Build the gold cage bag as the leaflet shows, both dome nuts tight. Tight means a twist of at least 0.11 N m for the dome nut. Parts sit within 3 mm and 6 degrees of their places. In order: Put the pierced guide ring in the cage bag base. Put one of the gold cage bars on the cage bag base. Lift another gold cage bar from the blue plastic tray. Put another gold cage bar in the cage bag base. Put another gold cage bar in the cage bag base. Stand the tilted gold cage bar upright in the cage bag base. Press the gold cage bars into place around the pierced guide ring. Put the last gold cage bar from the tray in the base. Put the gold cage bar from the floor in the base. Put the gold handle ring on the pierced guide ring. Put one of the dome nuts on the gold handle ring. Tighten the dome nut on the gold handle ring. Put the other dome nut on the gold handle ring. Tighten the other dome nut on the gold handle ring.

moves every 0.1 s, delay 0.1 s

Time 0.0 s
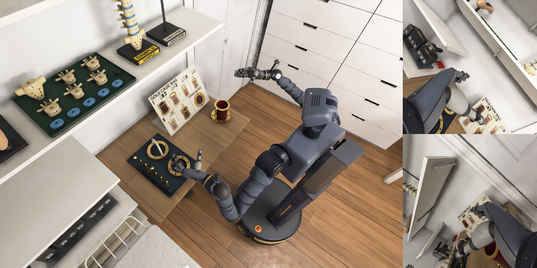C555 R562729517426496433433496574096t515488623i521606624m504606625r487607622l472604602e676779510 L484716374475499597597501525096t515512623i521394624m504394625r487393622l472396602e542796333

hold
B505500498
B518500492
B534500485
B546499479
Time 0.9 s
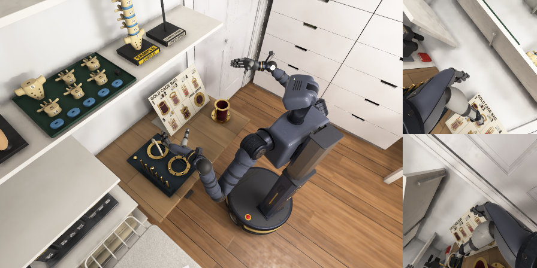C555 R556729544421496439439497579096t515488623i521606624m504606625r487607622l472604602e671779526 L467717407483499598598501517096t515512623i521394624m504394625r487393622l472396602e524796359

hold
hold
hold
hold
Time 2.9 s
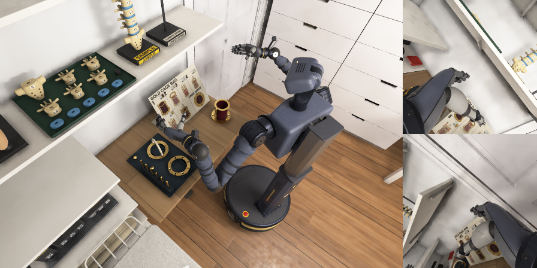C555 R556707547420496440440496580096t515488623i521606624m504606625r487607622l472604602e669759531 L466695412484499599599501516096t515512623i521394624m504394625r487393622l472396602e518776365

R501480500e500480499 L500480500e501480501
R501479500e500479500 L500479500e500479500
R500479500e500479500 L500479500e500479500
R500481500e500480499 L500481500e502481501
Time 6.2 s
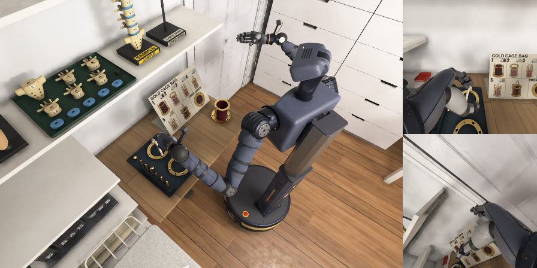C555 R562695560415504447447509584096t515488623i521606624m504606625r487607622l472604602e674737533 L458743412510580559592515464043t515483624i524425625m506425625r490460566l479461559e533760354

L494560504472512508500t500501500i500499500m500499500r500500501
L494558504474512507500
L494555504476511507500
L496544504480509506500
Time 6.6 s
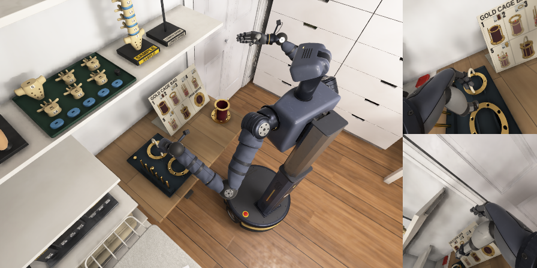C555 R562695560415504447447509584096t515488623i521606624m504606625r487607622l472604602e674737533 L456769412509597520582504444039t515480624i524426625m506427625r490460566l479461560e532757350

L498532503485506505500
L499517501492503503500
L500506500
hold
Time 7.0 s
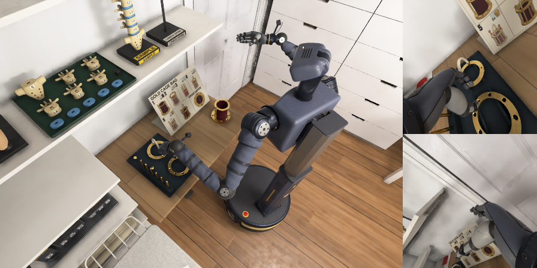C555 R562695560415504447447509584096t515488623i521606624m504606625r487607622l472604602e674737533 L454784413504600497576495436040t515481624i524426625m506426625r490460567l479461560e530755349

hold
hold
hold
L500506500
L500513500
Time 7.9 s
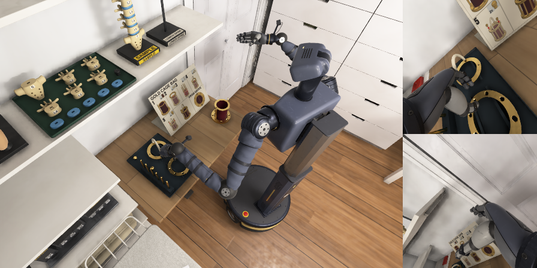C555 R562695560416504447447509584096t515488623i521606624m504606625r487607622l472604602e674737533 L454792413504600497576495436040t515481624i524426625m506426625r490460567l479461560e532756350

L501517500
L501517500
L501516500
L501514500
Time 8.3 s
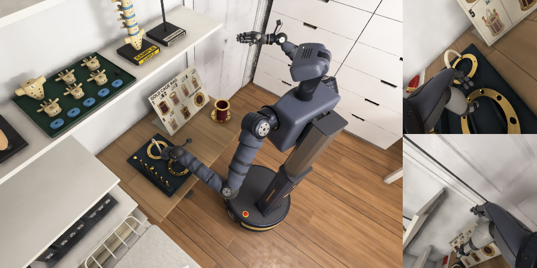C555 R562695560415504447447509584096t515488623i521606624m504606625r487607622l472604602e674737533 L455799413504600497576495436040t515481624i524426625m506426625r490460567l479461560e534758351

L501509500
L500503500
hold
hold
Lt500496500i500504500m500503500
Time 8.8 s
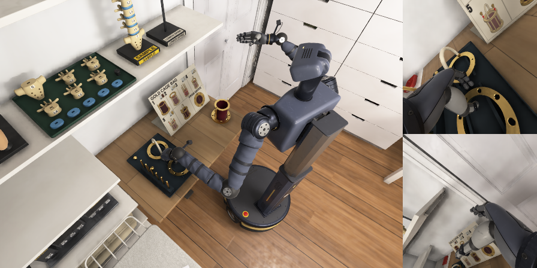C555 R562695560415504447447509584096t515488623i521606624m504606625r487607622l472604602e674737533 L455802413504600497576495436040t515481624i524426625m506426625r490460567l479461560e535759352

Lt500495500m500504500
Li500504500
Lt500496500i500504500m500504500
Lt500497500i500504500m500504500
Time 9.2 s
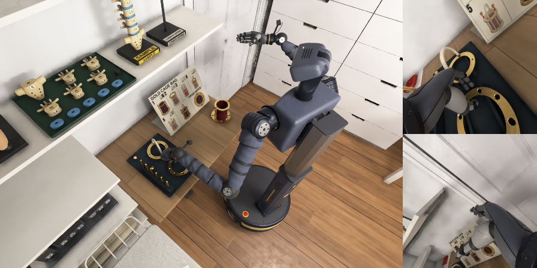C555 R562695560415504447447509584096t515488623i521606624m504606625r487607622l472604602e674737533 L455802413504600497576495436032t515476624i524430625m506430625r490460567l479461560e535759352

Lt500497500i500504500m500504500
Lt500497500i500504500m500504500
Lt500496500i500504500m500504500
Li500504500m500504500
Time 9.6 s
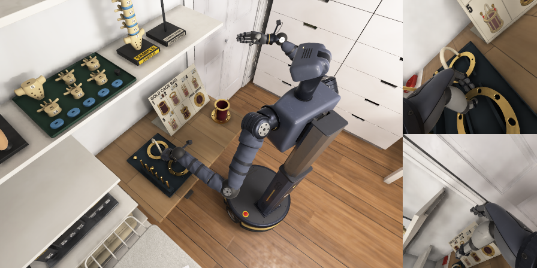C555 R562695560415504447447509584096t515488623i521606624m504606625r487607622l472604602e674737533 L455802413504600497576495436023t515473624i524435625m506435625r490460567l479461560e535759352

Lt500496500i500504500m500504500
Lt500496500i500504500m500504500
Lt500501500i500505500m500504500
Lt500499500i500501500m501500500
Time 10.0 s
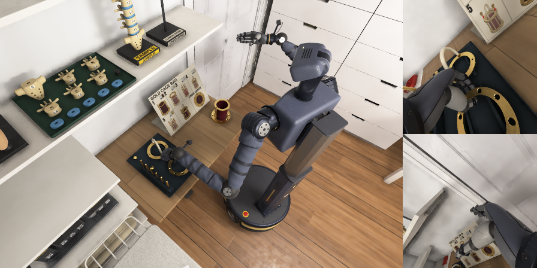C555 R562695560415504447447509584096t515488623i521606624m504606625r487607622l472604602e674737533 L455802413504600497576495436017t515470625i524439626m506439625r490460567l479461560e535759352

Lt500490497i499504498m500503498r500500498l500500499
Lt501480494i498507497m500506497r500500497l500500497
Lt502476492i498510497m499509496
L500498500i498510496r500500497l501500497
L500491500i498511496m499510496r500500497
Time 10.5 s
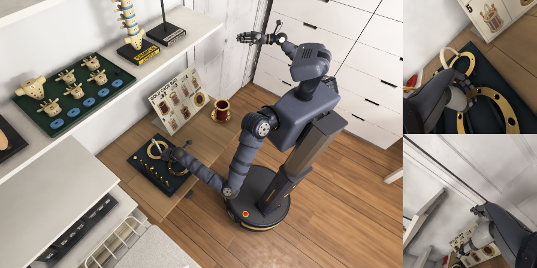C555 R562695560415504447447509584096t515488623i521606624m504606625r487607622l472604602e674737533 L455802413504600497576495436014t515468624i524440625m506440625r490460564l479460557e535759352

L501482502500501500500r500500497l501499498
L507475507500505500500r500500497l500500498
L513471514500510500500
L519468521500514500500r500499497l500500498
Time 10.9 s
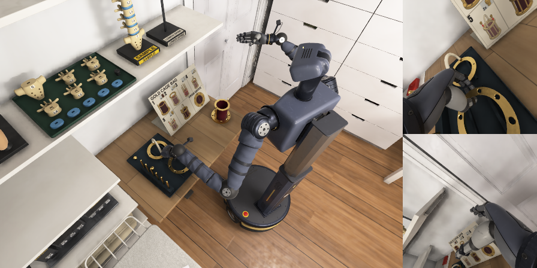C555 R561695560416504447447509584096t515488623i521606624m504606625r487607622l472604602e674737533 L457794415504600497573495432014t515469624i523440625m506441624r490460560l479460554e533758351

L523467527500517499500
L524466529500519499500
L524466529500520499500r499499498l500499498
L525466528500520500500
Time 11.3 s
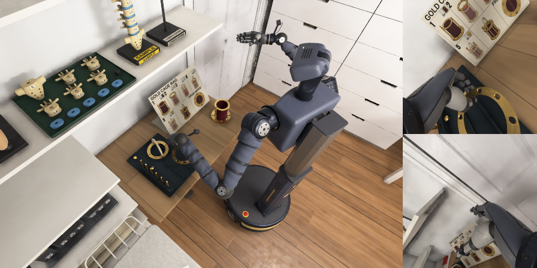C555 R562695560415504447447509584096t515488623i521606624m504606625r487607622l472604602e674737533 L466780426503600496554495416014t515469624i523440625m506441624r490459558l479460553e527753349

L525466528500519500500
L526467530500519499500r500498499l500499499
L527469531500519499500
R500500501 L529475532500519499500
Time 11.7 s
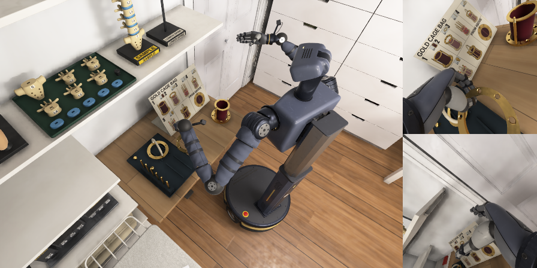C555 R562695560415504447447508584096t515488623i521606624m504606625r487607622l472604602e674737533 L476766439501600495528495404014t515469624i523440625m506441624r490458556l478458551e516747352

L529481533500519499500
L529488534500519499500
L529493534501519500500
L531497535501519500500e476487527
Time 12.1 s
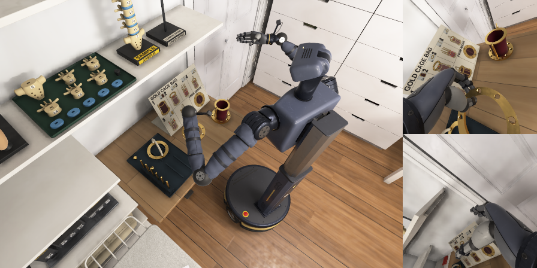C555 R562695560415504447447509584096t515488623i521606624m504606625r487607622l472604602e674737533 L488759453500600494500494400014t515469624i523440625m506441624r490457556l478458550e502738359

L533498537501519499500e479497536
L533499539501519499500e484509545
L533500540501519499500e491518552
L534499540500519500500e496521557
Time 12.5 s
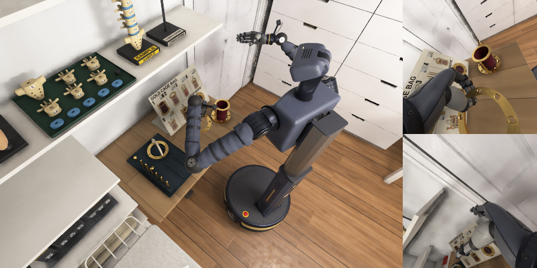C555 R562695560415504447447509584096t515488623i521606624m504606625r487607622l472604602e674737533 L502759469499600495472494404014t515469624i523440625m506441624r490457556l478458550e493737373

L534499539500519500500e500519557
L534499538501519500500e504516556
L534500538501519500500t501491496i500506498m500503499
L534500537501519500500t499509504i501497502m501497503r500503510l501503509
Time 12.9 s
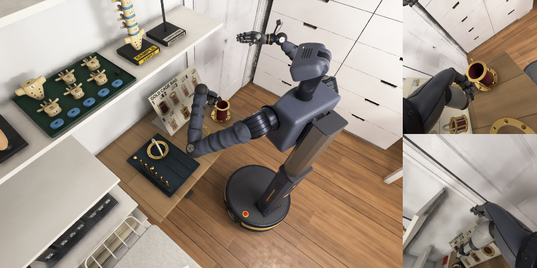C555 R562695560415504447447509584096t515488623i521606624m504606625r487607622l472604602e674737533 L515759486497600495446494416000t516455620i522446623m505448622r490457556l478458550e492744397

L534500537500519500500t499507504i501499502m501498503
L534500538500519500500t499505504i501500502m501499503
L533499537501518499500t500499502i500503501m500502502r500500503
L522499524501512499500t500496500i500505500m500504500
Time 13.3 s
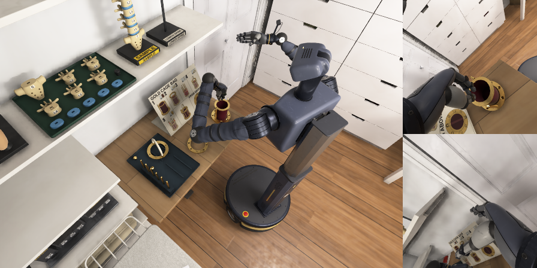C555 R562695560415504447447509584096t515488623i521606624m504606625r487607622l472604602e674737533 L529759503496600496425494435001t515461624i524445626m506446625r490460565l479461559e496746421

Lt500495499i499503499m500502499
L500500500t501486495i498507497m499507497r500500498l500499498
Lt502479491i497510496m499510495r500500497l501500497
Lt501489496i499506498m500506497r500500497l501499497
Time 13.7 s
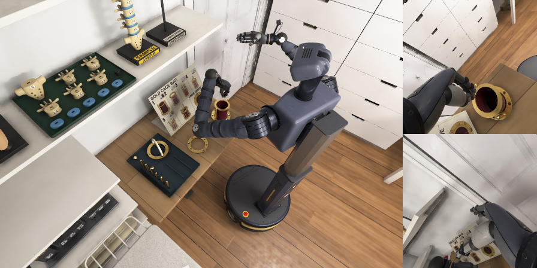C555 R562695560415504447447508584096t515488623i521606624m504606625r487607622l472604602e674737533 L533759507496600497420495440000t515457624i523449625m506449625r490460565l479461558e498746429

L500500500t501498500i500502500m500501500r500500497l501499497
L501500501i500501500l500500498
Lt500505501i501491502m499503497
Lt500520503i500473504m498511482
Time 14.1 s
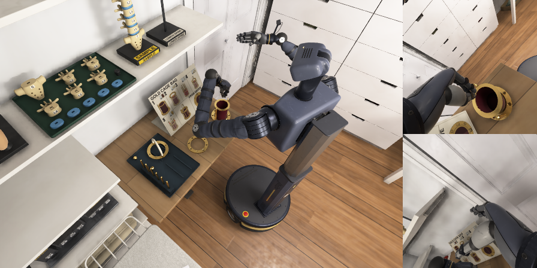C555 R562695561415504447447509584096t515488623i521606624m504606625r487607622l472604602e674737533 L533759507496600497420495440000t515457624i523448626m506449625r490460562l479460555e499746429

Lt498541502i498459502m499512464r500500502l501500502
Lt498546498i495459497m500504458l500500502
Lt500535496i492473495r500500502
Lt501519496i494484496r500500502l500500502
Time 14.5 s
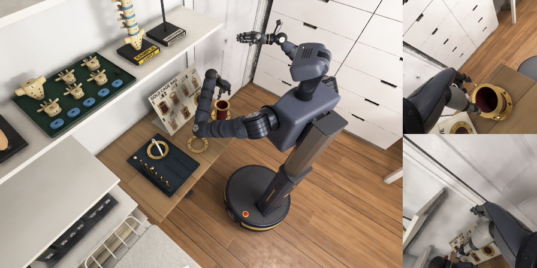C555 R562695560415504447447509584096t515488623i521606624m504606625r487607622l472604602e674737533 L533759507496600497420495440053t514500626i521405627m505460583r490460563l479461557e499746429

Li496493497m501499496r500500502
Lm501498496r500500502l500500502
L498500498t500494501i499505501
L494503491500499500500t500486501i499511500
